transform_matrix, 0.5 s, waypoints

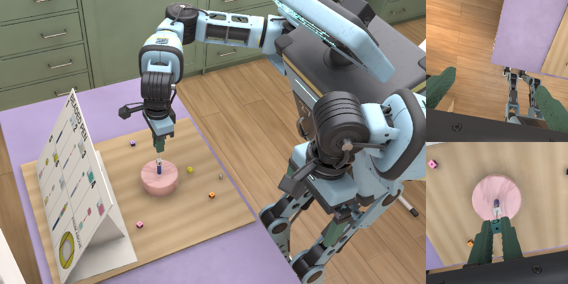R 524 -159 169, 0 1 -100, 0 -100 -1, 13. L 441 351 457, 0 0 -100, 0 -100 0, 110. Base. Camera 839 694 1109, -35 -61 -71, -90 44 6
right matrix: 1.000 -0.002 0.003 0.524 -0.002 -1.000 0.009 -0.159 0.003 -0.009 -1.000 0.169; gripper: 0.013
left matrix: 1.000 0.001 0.001 0.441 0.001 -1.000 0.000 0.351 0.001 0.000 -1.000 0.457; gripper: 0.110
base: 0.000 0.000 0.000

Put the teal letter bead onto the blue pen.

right matrix: 1.000 -0.002 0.003 0.524 -0.002 -1.000 0.009 -0.159 0.003 -0.009 -1.000 0.143; gripper: 0.000
